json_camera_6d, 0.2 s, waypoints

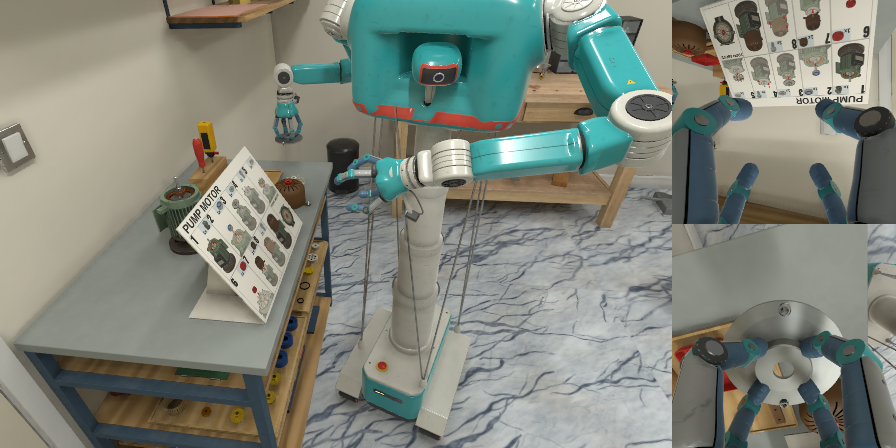R -176 -331 1461, 2 82 57, 41 51 -76, 38, tips 0 -26 122, 26 0 122, 0 25 123, -26 0 122. L 34 -75 813, -79 14 59, -4 96 -28, 70, tips 0 42 123, 42 0 123, 0 -41 123, -42 0 123. Base. Camera 1528, -3 -83 -56
{"right": {"position": [-0.176, -0.331, 1.461], "rotation": [0.913, -0.244, 0.327, 0.407, 0.511, -0.757], "gripper": 0.038, "thumb": [0.000, -0.026, 0.122], "index": [0.026, 0.000, 0.122], "middle": [0.000, 0.025, 0.123], "ring": [-0.026, 0.000, 0.122]}, "left": {"position": [0.034, -0.075, 0.813], "rotation": [0.608, 0.249, 0.753, -0.044, 0.959, -0.282], "gripper": 0.070, "thumb": [0.000, 0.042, 0.123], "index": [0.042, 0.000, 0.123], "middle": [0.000, -0.041, 0.123], "ring": [-0.042, 0.000, 0.123]}, "base": [0.000, 0.000, 0.000]}

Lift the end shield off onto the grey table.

{"right": {"position": [-0.149, -0.318, 1.502], "rotation": [0.913, -0.248, 0.325, 0.408, 0.513, -0.755], "gripper": 0.023, "thumb": [0.000, -0.006, 0.113], "index": [-0.003, 0.000, 0.107], "middle": [0.000, -0.005, 0.107], "ring": [0.004, 0.000, 0.107]}, "left": {"position": [0.034, -0.075, 0.813], "rotation": [0.609, 0.249, 0.754, -0.044, 0.959, -0.281], "gripper": 0.070, "thumb": [0.000, 0.042, 0.123], "index": [0.042, 0.000, 0.123], "middle": [0.000, -0.042, 0.124], "ring": [-0.042, 0.000, 0.123]}, "base": [0.000, 0.000, 0.000]}
